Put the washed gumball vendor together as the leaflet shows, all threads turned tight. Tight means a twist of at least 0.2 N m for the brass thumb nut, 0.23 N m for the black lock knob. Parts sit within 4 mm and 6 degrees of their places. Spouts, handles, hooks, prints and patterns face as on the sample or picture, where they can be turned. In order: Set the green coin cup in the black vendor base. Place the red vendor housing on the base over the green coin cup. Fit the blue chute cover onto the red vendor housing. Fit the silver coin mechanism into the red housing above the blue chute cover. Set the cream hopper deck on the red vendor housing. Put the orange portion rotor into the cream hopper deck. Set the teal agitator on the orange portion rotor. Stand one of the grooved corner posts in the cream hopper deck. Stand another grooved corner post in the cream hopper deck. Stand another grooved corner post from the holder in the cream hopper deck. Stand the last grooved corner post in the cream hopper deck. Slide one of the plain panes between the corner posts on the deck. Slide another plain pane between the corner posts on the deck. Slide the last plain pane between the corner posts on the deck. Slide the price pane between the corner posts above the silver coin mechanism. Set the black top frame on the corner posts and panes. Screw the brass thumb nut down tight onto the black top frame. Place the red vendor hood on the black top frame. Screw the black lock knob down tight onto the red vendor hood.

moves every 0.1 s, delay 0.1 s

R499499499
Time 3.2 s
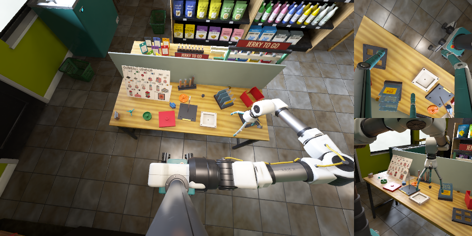C569 R617738332500600500400500504175t500404700i583548700m417548700e641631253

R499498499
Re499502498
hold
R498498500e498505497
Re497506496
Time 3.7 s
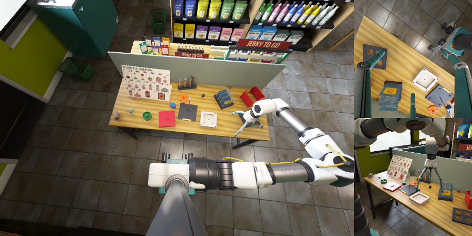C569 R617736331500600500400500504175t500404700i583548700m417548700e641629253

Re496508495
Re496508494
Re496509494
Re496510494
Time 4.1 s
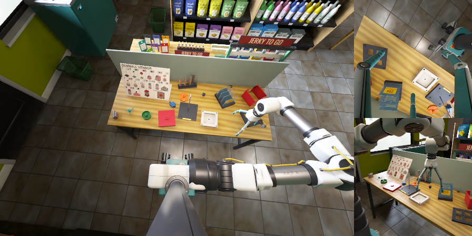C569 R617728330500600500400500504175t500404700i583548700m417548700e640623250

Re497511495
R499499499e497510495
Re498508496
hold
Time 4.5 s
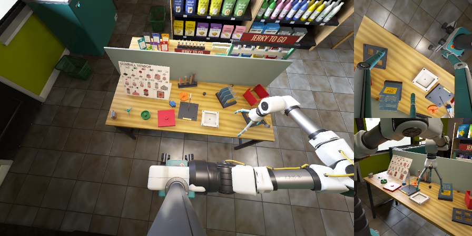C569 R617721327500600500400500504175t500404700i583548700m417548700e638619246

R499499499
hold
hold
hold
hold
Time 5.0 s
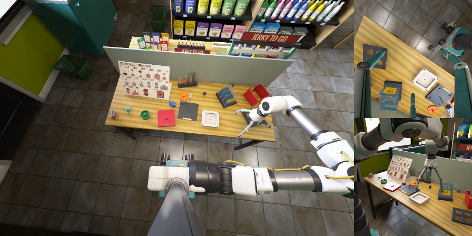C569 R617720327500600500400500504175t500404700i583548700m417548700e637618245

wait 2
R497500499
R496502497500500501500e503509497
R493504496500500502500e505514495
R491507494500500504500e506519493
R488509494500500505500e507522493
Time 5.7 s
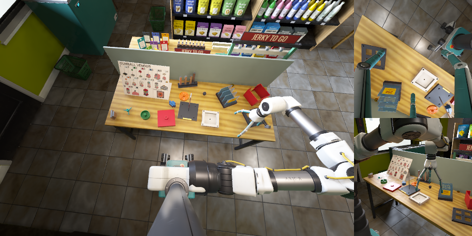C569 R616721326499600500400499504175t500404700i583548700m417548700e638620244

R484512494500499506500e508526493
R479513494500498506500e508529496
R474514494500497507500e508533497
R469515496500496508500e508536499
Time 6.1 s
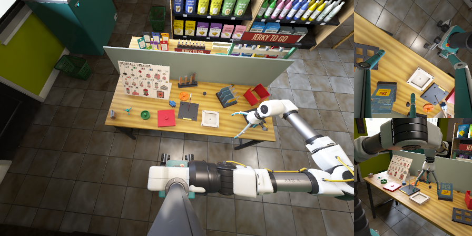C569 R610725324492600500400492503175t500404700i583548700m417548700e641628242

R464515498500495508500e507538504
R458515499500493508500e506540508
R454514501500491508500e505541513
R449511502500489508500e502540519
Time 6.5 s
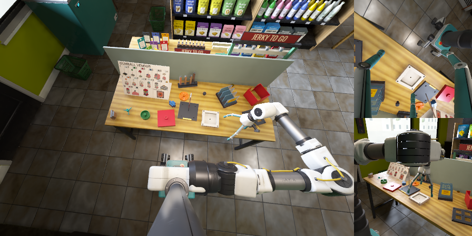C569 R600730323483599499401483498175t500404700i583548700m417548700e643642243

R446508504501488507500e500537524
R444506504501486506500e498534530
R443502504502485505500e496528533
R443499504502483503500e493524540
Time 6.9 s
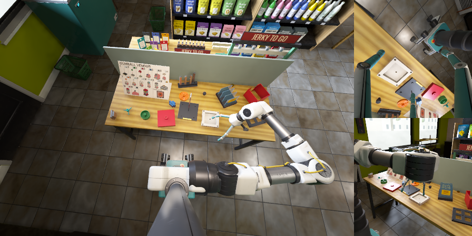C569 R578735325473596496405473483175t500404700i583548700m417548700e644658252

R445497503502482501500e492519542
R448494502503482499500e489514544
R453492501504482498500e487505544
R457491499504481496500e487501543
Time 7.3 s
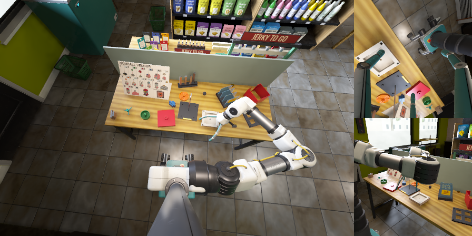C569 R559734326473596493412472462175t500404700i583548700m417548700e641666268

R463491499504482495500e484494543
R468491498504483494500e484490540
R473491498505484493500e486486535
R478491498505485492500e485483533
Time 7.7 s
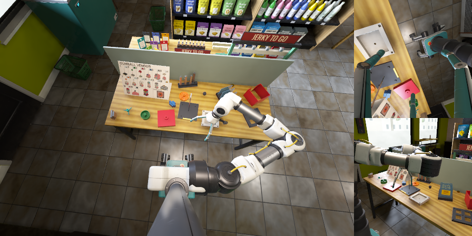C569 R546731326480598492421479442175t500404700i583548700m417548700e635665285

R483491498505487492500e484483529
R487492499504488492500e487483524
R491493498504490493500e489484518
R494494499504491493500e490484515
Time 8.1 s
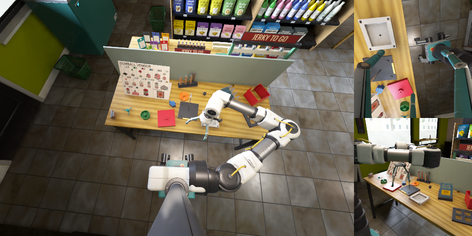C569 R540729326491599496431491428175t500404700i583548700m417548700e629659297

R495495499503493494500e494486511
R496496500502495496500e495489507
R497497499501497497500
hold
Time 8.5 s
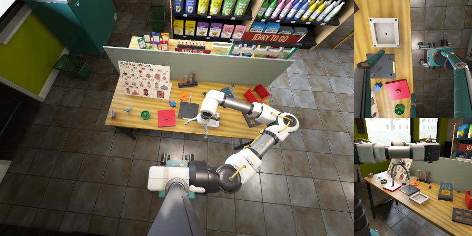C569 R539727326498600499438498422175t500404700i583548700m417548700e625653303

hold
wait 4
R498498498
hold
R498498499501500500500
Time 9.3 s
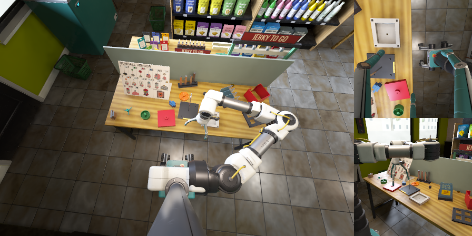C569 R539727326500600499439499421175t500404700i583548700m417548700e625652304

hold
hold
R498499499
R492501501500501500500t500506500i495497500m505497500
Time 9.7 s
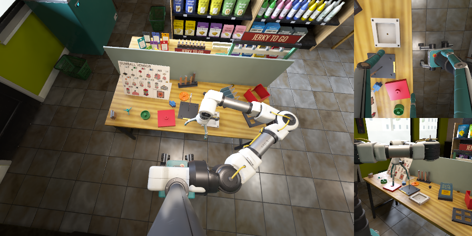C569 R539727326500600500439500421175t500404700i583548700m417548700e625652304

R484503504499503501500t500512500i490494500m510494500
R473507509499505502500t500512500i490494500m510494500
R464510514499507503500t500511500i491495500m509495500
R456512516499508504500t500511500i490495500m510495500
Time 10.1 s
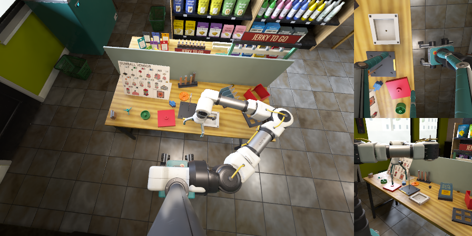C569 R534728328499600499437499423157t500415700i574542700m426542700e621653309

R452512518499509504500t500511500i490495500m509495500
R451513518499509504500t500511500i491495500m509495500e469509527
R451513518499509505500t500511500i491494500m509494500
R451513518499509505500t500511500i491494500m509494500
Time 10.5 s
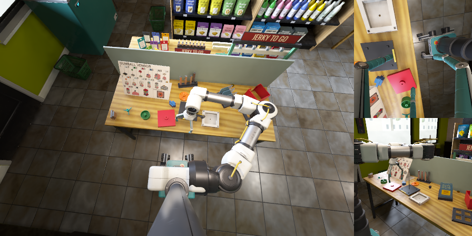C569 R516733335494600498428494431127t500431700i560535700m439535700e609657320

R451513518499509505500t500511500i490494500m510494500
R451513519499509504500t500500499i500500499m501500500
R451513519499509504500t500512499i485492499m515492499
R450514518498509504500t500502500i498499500m502499500
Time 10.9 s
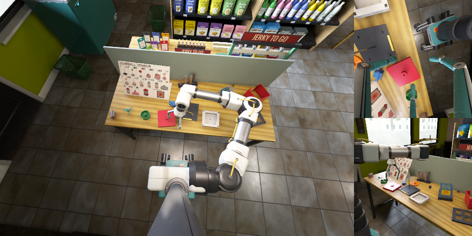C569 R499738342488599497421488439108t500440699i552530699m448530700e596661329

R451514518498509505500t500504500i496498500m503498499
R451513518498509505500m498501500
R451513519499509505500
R451513518498509504500e461510510
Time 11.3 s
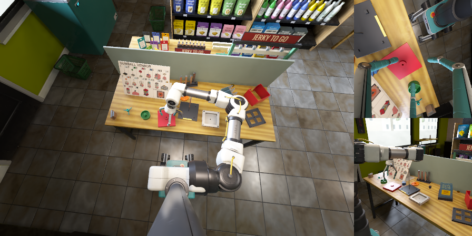C569 R483743348483598495416483448095t500446699i547527699m453527699e582667334

R451514518498509504500e461511508
R451513518498509504500
R451513518498509504500
R451513518498509504500
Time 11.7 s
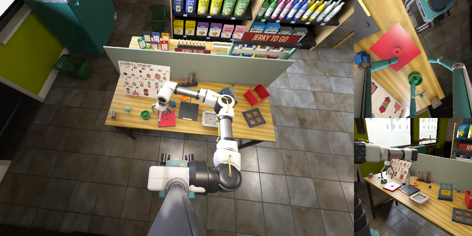C569 R463749356477597494411477460095t500446699i546527699m453527699e567671338

R451513519498509504500
R451514518497509504500
R452514518497509504500
R457514516498508504500
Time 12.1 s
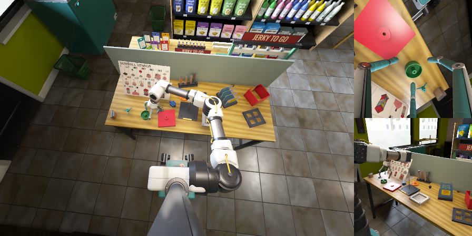C569 R448753362473596493409472469095t500446699i546527699m453527699e551676338

R463513513498506503500
R474512509499505503500
R483512506
R492509503
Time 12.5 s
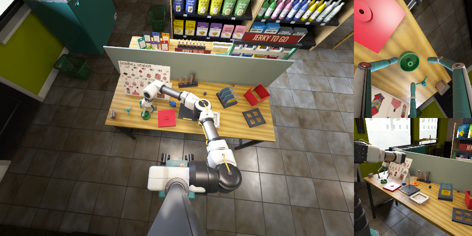C569 R434758368469595492408467478095t500446699i546527699m453527699e538680336

hold
R498501499
hold
hold
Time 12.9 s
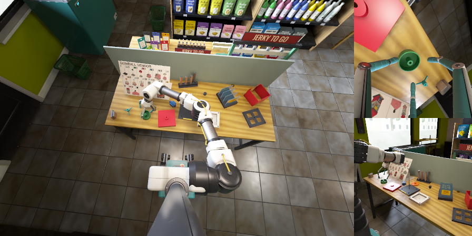C569 R432761369468594493408467479095t500446699i546527699m453527699e536682336

hold
R498508500500501500500
R497517501
R496528500
R497531500
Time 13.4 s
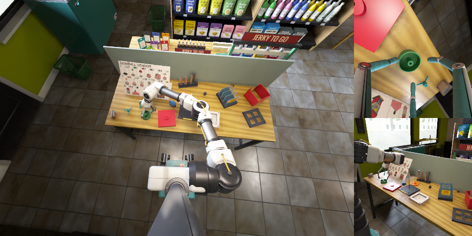C569 R432762369467594493408467480095t500446699i546527699m453527699e535683335

R499529499
R500523499500500500500
R500513499
R499506499
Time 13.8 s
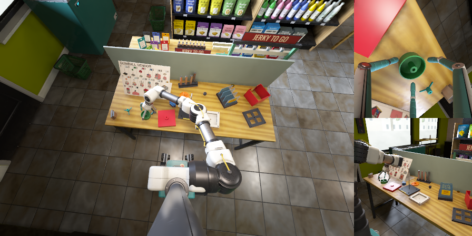C569 R431774369467594492408466480095t500446699i546527699m453527699e532688333

hold
hold
Rt500503500i497498500m503499500
Rt500506500i496497500m504497500
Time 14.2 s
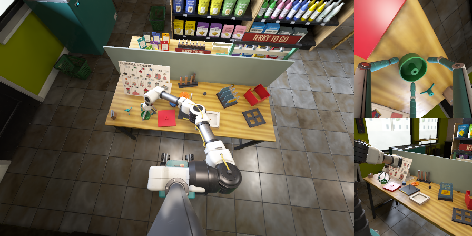C569 R431776369467594492408467480094t500447699i546527699m454527699e531689332

Ri496497500m504497500
Rt500505500i496497500m504497500
Rt500505500i495498500m505498500
Rm505498500
Ri495497500m505497500
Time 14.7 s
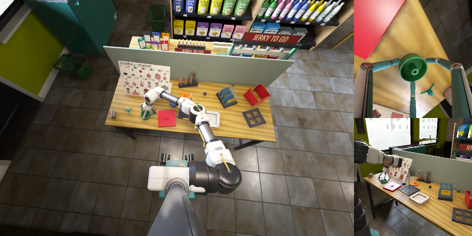C569 R431776369467594492408466480082t500454699i542524699m459524699e531689332

Rt500512499i484490498m516491498
Rt500520497i474485495m525485495
Rt500522496i472484494m528484494
R500498499i472484494
R502489499
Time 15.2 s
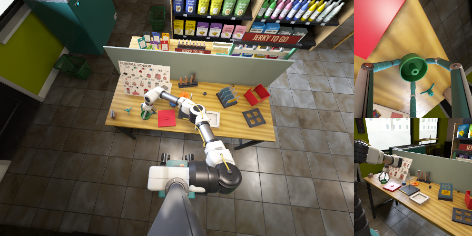C569 R431776369467594492408466480078t500456699i540523699m460523699e532689332

R505478499m527483494
R516466501500499500500t500519497
R528458502
R540454504500498500500
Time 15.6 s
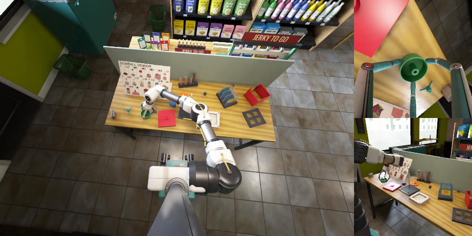C569 R434770369467594492408466480078t500456699i540523699m460523699e536686334

R545453504
R547454504500498499500
R547454504
R546454504499498499500
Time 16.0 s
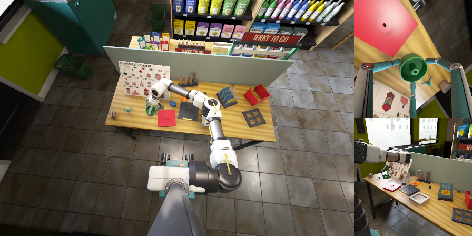C569 R449753371467594493408467478078t500456699i540523699m460523699e553678338

R546454504499498500500
R546454505
R547454504500498499500
R546454504500498499500
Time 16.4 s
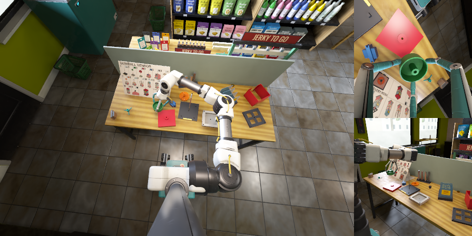C569 R466737373468594492409467476078t500456699i540523699m460523699e568670338

R546454504500498499500
R546455504499498499500
R547454505499498499500
R546454504500498500500
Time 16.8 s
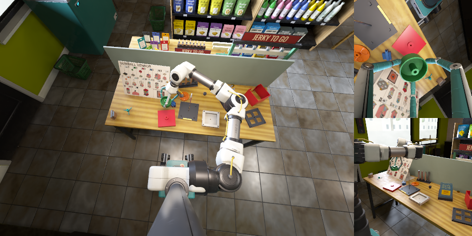C569 R483721374469595491409467474078t500456699i540523699m460523699e581662335

R546454504500498500500
R546454504500498499500
R547455504499498499500
R549458505500498499500
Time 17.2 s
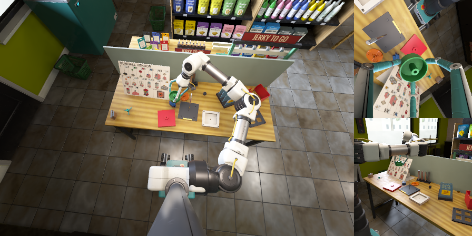C569 R498706376469594491410467472078t500456699i540523699m460523699e592655331

R551465505500498499500
R550478504500498499500
R545491504500498500500
R532502503
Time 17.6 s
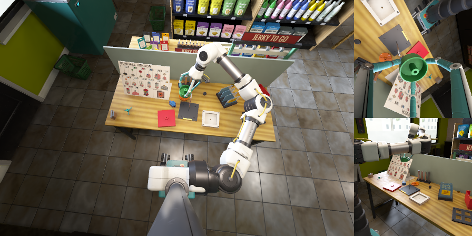C569 R516693378470595490410468470078t500456699i540523699m460523699e601649326

R519508501
R507508500500499499500
hold
R498501499500500499500
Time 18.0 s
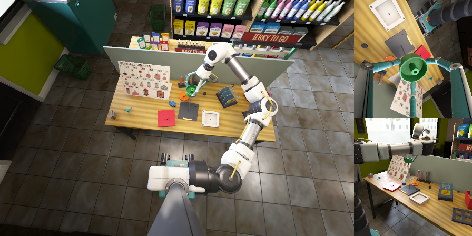C569 R527694379469595489411467468078t500456699i540523699m460523699e605651322

hold
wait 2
R499499499i472484494m528484494
R499501499499500499500
R499504499
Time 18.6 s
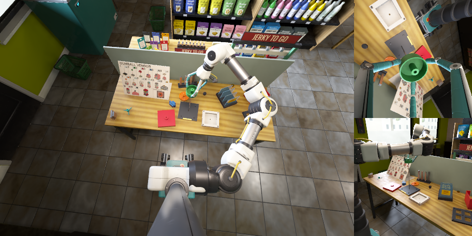C569 R527695379470595489411468468078t500456699i540523699m460523699e605651323

R499507499
R499508499
R499508498
R499505498
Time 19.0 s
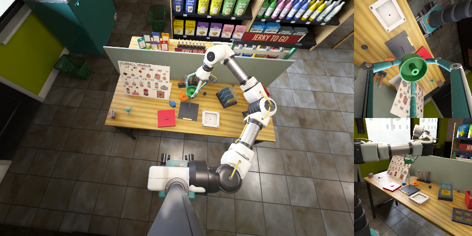C569 R528697379471595488410469469078t500456699i540523699m460523699e605652323

R499502499
hold
R499499499
hold
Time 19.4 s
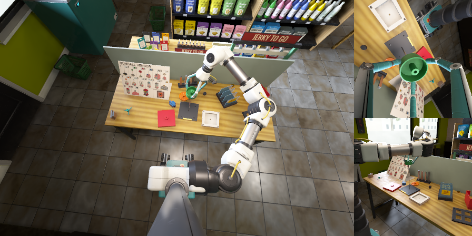C569 R528699379471595488410469469078t500456699i540523699m460523699e605652323

hold
R499505499
R499513499
R499524499
R499531499
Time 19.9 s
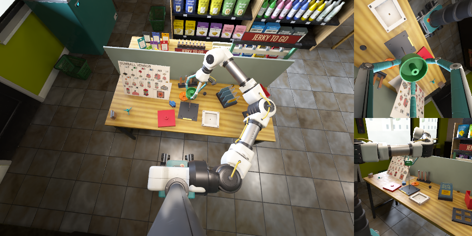C569 R528702379471595488410469469078t500456699i540523699m460523699e605653323

R499537499
R499539499
R499540498
R499540499i471485494
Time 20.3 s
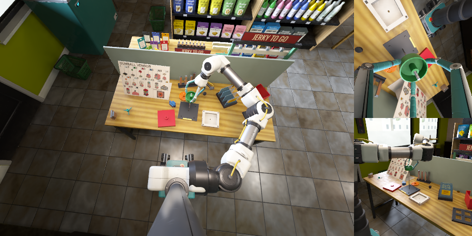C569 R527716379471595488410468469078t500456699i540523699m460523699e606659322

R499540499
R499541499
R499541499
R499540498
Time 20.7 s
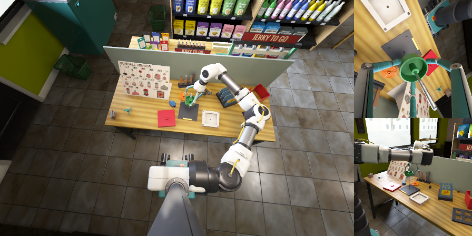C569 R528729379471595488410468469078t500456699i540524699m460523699e607666321

R499540499
R499540499
R499540499
R499540499
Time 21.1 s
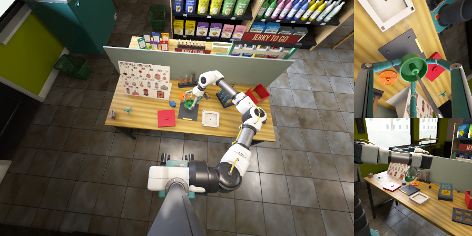C569 R527744379471595488410468469078t500456699i540524699m460523699e606673320

R499540499
R499539499
R499536498
R499531499
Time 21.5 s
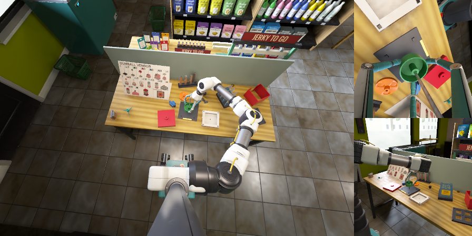C569 R527759379471595488410468469078t500456699i540524699m460523699e604680319

R499523499
R500517499
R500511499
R499508499
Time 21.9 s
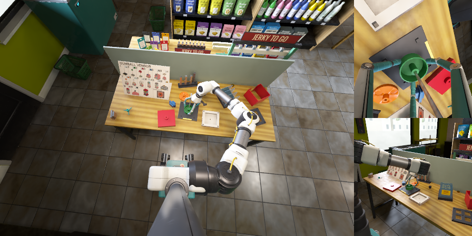C569 R528770379471595488410468469078t500456699i540524699m460523699e603684318

R499505499
R499503499
hold
hold
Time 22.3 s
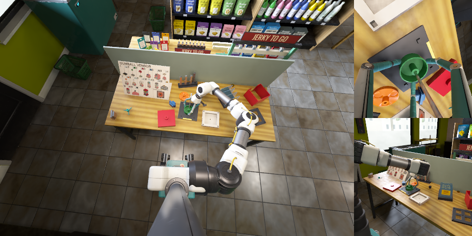C569 R528772379471595488410468469078t500456699i540524699m460523699e602685318

Rt500510499i485492498m514492498
Rt500499500i500500501m500500501
R499499499i501500500m499500500
Rt500498500i501501500m499500500
Rt500498500i501501500m499501500
Rt500498500i502501500m498501500
Rt500494500i504502500m496502500
Ri503501500m497501500
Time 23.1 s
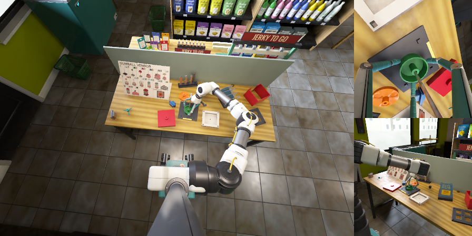C569 R528772379471595488410468469086t500453699i543526700m457525700e602685318

Rt500496501i501500500
hold
hold
hold
R499494499
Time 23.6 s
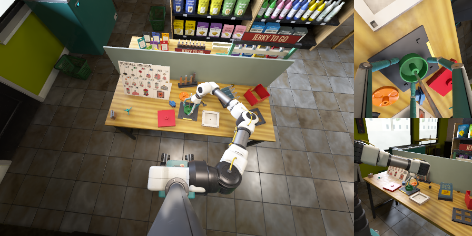C569 R528772379471595488410469469091t500448700i545526700m455526700e602685318

R499485499t500498500e504491501
R499470499t500499500
R499456499
R499445499t500501500
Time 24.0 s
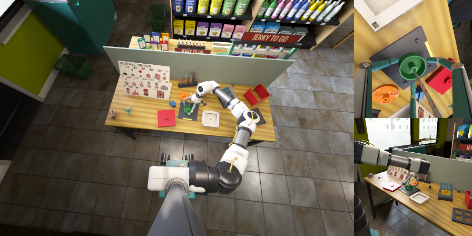C569 R528767379471595488410469469092t500447700i545526700m455526700e603682319

R499439499
R499437499
R499437499
R499437499
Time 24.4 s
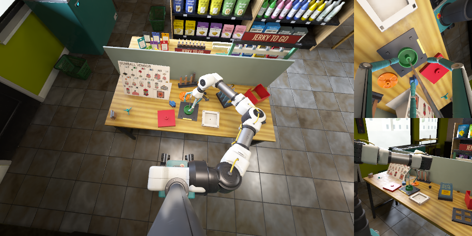C569 R528747379471595489410469469092t500448700i545526700m455526700e606673319

R498436499
R498437499
R498437499
R499438499
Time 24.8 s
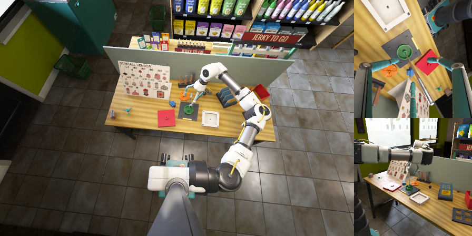C569 R527724379471595488410469469092t500448700i545526700m455526700e607664321

R499440499
R499448499
R499460499
R499475499
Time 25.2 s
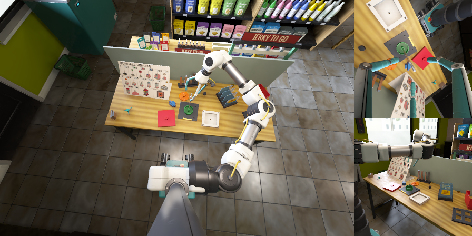C569 R527703379471595488410469469092t500448700i545526700m455526700e606655322

R499487499
hold
hold
hold
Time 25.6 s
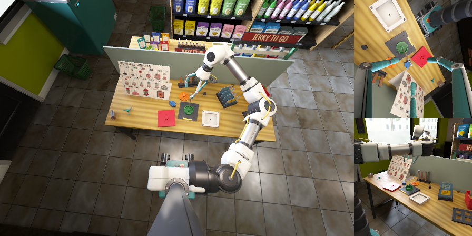C569 R528697379471595488410469469092t500448700i545526700m455526700e605652323

B501500500
B509497500
B523492501
B537487501
